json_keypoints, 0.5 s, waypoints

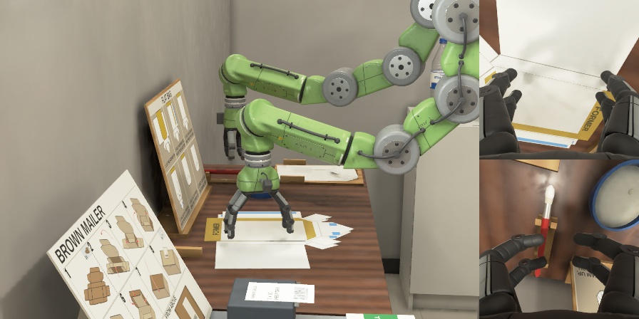R 601 -322 78, -1 1 -100, -24 97 1, 36, tips 18 -26 131, 18 26 131, -18 26 131, -18 -26 131. L 496 158 35, -2 -2 -100, 95 31 -2, 120, tips 18 68 147, 18 -68 147, -18 -68 147, -18 68 147. Base. Camera 359 1881 617, 10 -97 -24, -99 -10 0
{"right": {"points": [602.0, -323.0, 198.5, 607.9, -349.1, 78.2, 594.2, -294.7, 78.8], "thumb": [18.4, -26.0, 130.7], "index": [18.4, 26.1, 130.9], "middle": [-18.4, 25.9, 130.7], "ring": [-18.4, -26.0, 130.7]}, "left": {"points": [497.9, 160.6, 155.2, 562.6, 179.4, 33.7, 429.3, 135.9, 36.9], "thumb": [18.2, 67.9, 146.9], "index": [18.4, -68.3, 146.6], "middle": [-18.4, -67.9, 146.9], "ring": [-18.4, 68.0, 147.0]}, "base": [0.0, 0.0, 0.000]}

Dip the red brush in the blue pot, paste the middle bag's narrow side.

{"right": {"points": [638.1, -352.7, 195.5, 638.4, -380.8, 75.4, 638.1, -323.7, 75.7], "thumb": [18.4, -25.9, 130.7], "index": [18.4, 26.9, 130.6], "middle": [-18.4, 25.9, 131.4], "ring": [-18.4, -26.6, 130.9]}, "left": {"points": [483.4, 159.7, 138.3, 553.1, 166.9, 18.1, 413.1, 151.5, 18.5], "thumb": [18.2, 68.1, 146.6], "index": [18.4, -68.3, 146.7], "middle": [-18.4, -68.4, 147.0], "ring": [-18.4, 67.9, 147.1]}, "base": [-0.1, 0.5, 0.000]}
